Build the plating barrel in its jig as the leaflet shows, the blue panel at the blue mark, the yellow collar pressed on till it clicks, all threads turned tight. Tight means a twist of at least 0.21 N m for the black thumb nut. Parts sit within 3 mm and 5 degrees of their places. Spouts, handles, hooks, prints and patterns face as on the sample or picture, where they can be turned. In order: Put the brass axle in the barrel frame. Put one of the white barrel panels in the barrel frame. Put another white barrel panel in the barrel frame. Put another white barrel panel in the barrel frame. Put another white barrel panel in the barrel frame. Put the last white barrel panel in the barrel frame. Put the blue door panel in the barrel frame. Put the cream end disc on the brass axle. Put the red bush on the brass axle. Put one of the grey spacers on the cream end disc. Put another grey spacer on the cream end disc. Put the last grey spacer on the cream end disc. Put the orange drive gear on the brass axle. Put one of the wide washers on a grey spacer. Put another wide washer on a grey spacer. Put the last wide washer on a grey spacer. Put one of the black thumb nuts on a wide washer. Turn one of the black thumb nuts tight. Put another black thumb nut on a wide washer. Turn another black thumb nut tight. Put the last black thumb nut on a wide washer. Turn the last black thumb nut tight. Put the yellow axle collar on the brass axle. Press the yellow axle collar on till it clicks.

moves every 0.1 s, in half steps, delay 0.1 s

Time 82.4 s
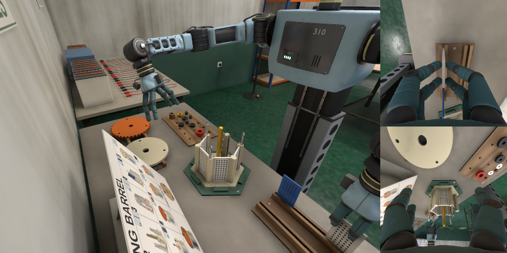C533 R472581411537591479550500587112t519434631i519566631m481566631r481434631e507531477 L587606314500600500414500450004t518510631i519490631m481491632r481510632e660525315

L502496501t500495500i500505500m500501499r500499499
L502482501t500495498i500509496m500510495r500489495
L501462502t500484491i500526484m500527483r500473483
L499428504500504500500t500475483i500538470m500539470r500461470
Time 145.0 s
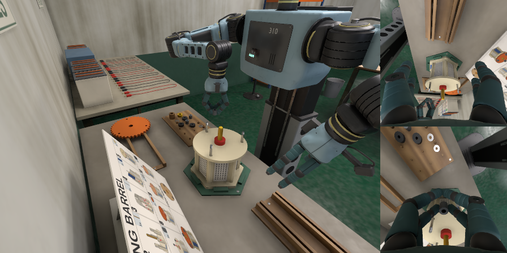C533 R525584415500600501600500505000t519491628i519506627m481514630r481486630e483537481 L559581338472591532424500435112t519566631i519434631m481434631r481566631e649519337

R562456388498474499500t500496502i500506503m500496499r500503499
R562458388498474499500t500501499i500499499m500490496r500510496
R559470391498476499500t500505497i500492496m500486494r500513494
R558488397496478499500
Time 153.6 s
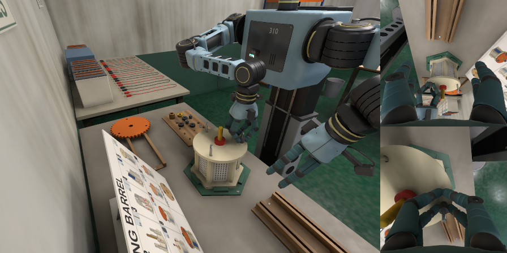C533 R540595387500600501596500526000t519491628i519505627m481514630r481486630e497539450 L559581338472591532424500435112t519566631i519434631m481434631r481566631e649519336

Rt500489503i500515504m500507501r500493501
Ri500511502m500507501r500492501
Rr500493501
R499486502t500497500m500502500r500494501
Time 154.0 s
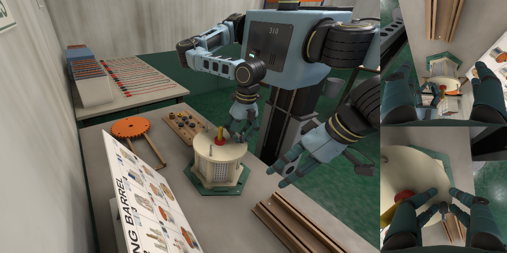C533 R540595387500600501597500526022t519481631i519519631m481520631r481481631e497539450 L559581338472591532424500435112t519566631i519434631m481434631r481566631e649519336

R499468504
R498436508r500499500
R496412515500504500500r500502500
R481422543500512500500t500501500
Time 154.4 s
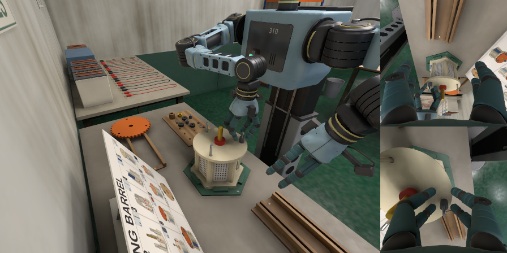C533 R540589388500600501597499526027t519478631i519521631m481522631r481477631e496536450 L559581338472591532424500435112t519566631i519434631m481434631r481566631e649519336

R463452577500520500500
R448492606500526500500
R440518621500528500500
R439534623502530501500
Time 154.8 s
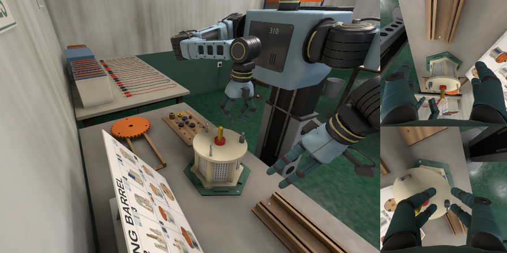C533 R532582402500600500599500513026t519479631i519521631m481522631r481479631e488535464 L559581338472591532424500435112t519566631i519434631m481434631r481566631e649519337

R439540623502530501500
R440542621502532501500
R440542621502534501500
R439542623502534501500
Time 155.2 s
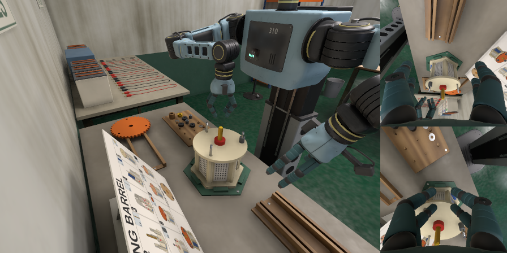C533 R524587419500600500600500498026t519479631i519521631m481522631r481479631e483538487 L559581338472591532424500435112t519566631i519434631m481434631r481566631e649519337

R441542623502536501500
R441544623502536501500
R441542623502536501500
R442542621500534500500
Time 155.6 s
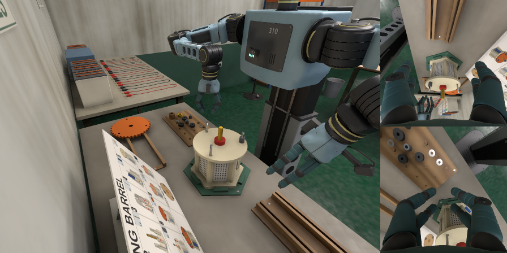C533 R514594439500600500597500477026t519479631i519521631m481522631r481479631e487538513 L559581338472591532424500435112t519566631i519434631m481434631r481566631e649519337

R440542621500534500500
R442542621500532500500
R440542621502532501500
R444544620501530502500
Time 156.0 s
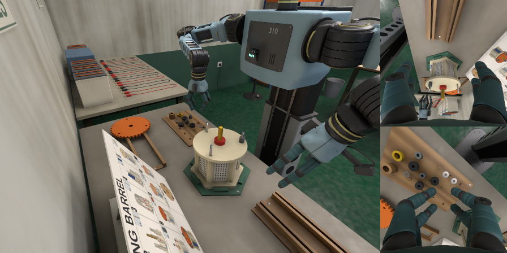C533 R504602459501600500591499459026t519479631i519521631m481522631r481479631e500533536 L559581339472591532424500435112t519566631i519434631m481434631r481566631e649519337

R453550618501528502500
R474558609501526502500
R501566593502522501500
R515564564502516501500
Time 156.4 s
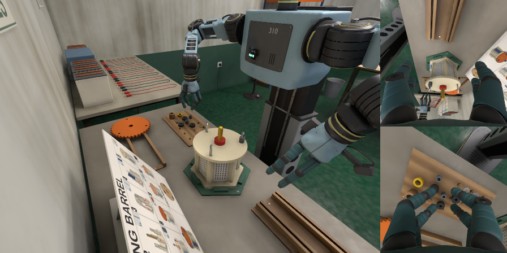C533 R497610478500600500583500445026t519479631i519521631m481522631r481479631e513528548 L559581339472591532424500435112t519566631i519434631m481434631r481566631e648519336

R520554536500510500500
R512536516
hold
hold
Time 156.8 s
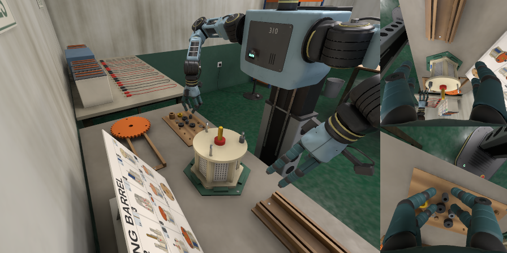C533 R499619484500600500580500440026t519479631i519521631m481522631r481479631e515528549 L559581339472591532424500435112t519566631i519434631m481434631r481566631e648519336

hold
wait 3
R501500498
hold
hold
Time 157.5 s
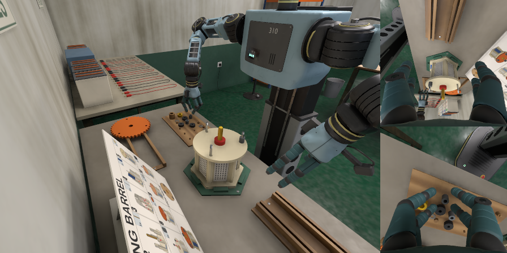C533 R499619484500600500580500440026t519479631i519521631m481522631r481479631e514528549 L559581339472591532424500435112t519566631i519434631m481434631r481566631e648519336

hold
R506514500
R509530498
R508540500500502500500
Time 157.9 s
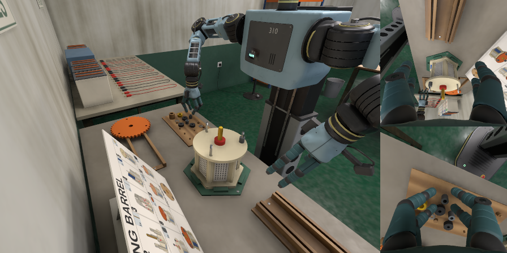C533 R500621484500600500580500440026t519479631i519521631m481522631r481479631e514529549 L559581339472591532424500435112t519566631i519434631m481434631r481566631e648519336

R504540499
R502528501
hold
hold
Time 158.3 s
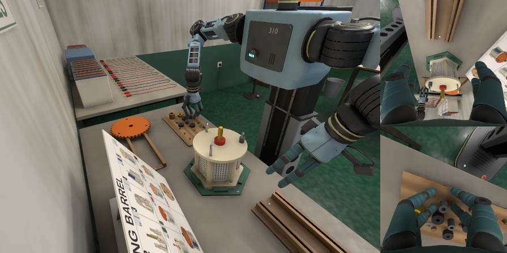C533 R500627483500600500580500439026t519479631i519521631m481522631r481479631e512532547 L559581339472591532424500435112t519566631i519434631m481434631r481566631e648519336

hold
hold
Rt500505500i500495500m500495500r500506500
hold
Rt500505500i500495500m500495500r500506500
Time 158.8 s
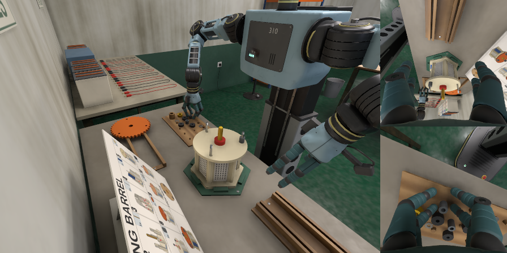C533 R500627483500600500580500439019t519483631i519518631m481519631r481482631e512532547 L559581339472591532424500435112t519566631i519434631m481434631r481566631e648519336

Rt500505500i500495500m500495500r500506500
Rt500504500i500495500m500495500
R502496501t500502499i500497499m500496499r500504498
R502480501t500503498i500493497m500491497r500509496
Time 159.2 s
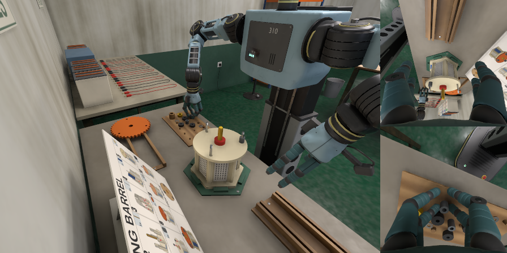C533 R500627483500600500580500439009t519487631i519513631m481516632r481485632e512531547 L559581339472591532424500435112t519566631i519434631m481434631r481566631e648519336

R501460496499498502500t500507496i500488494m500486493r500515493
R502434476499490502500t500507497i500488494m500484493r500516493
R507416448500482500500m500485493
R509414416500472500500t500501500i500499500m500489496r500512495e452510463
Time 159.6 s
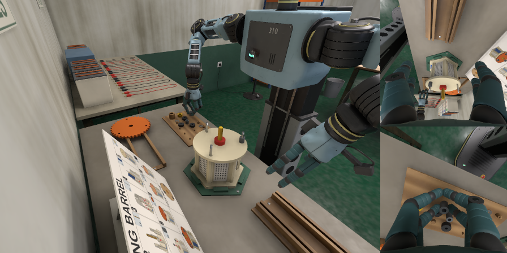C533 R501618480499600500582500443000t519492628i519505627m481514631r481487631e512530548 L559581339472591532424500435112t519566631i519434631m481434631r481566631e648519336

R512420391502468501500t500495502i500507503m500497499r500504499
R511428377502464501500
R513434371502460501500t500498501i500503501m500494498r500506498
R513438369500458500500t500504498i500494497m500488495r500513494
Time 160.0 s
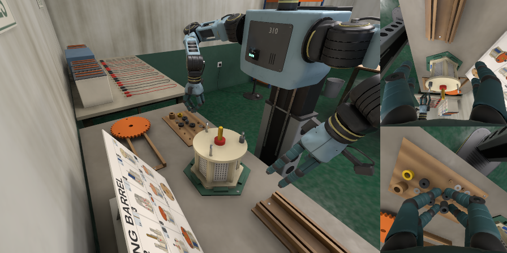C533 R502605461499600501592501460006t519488630i519510629m481515631r481486631e499534535 L559581339472591532424500435112t519566631i519434631m481434631r481566631e648519336

R515438370498456499500t500507497i500490495m500484493r500516493
R515438370498454499500i500491496
R515438370500454500500t500503499i500495498m500485494
R515438370500452500500t500497502i500504502m500494498r500506498
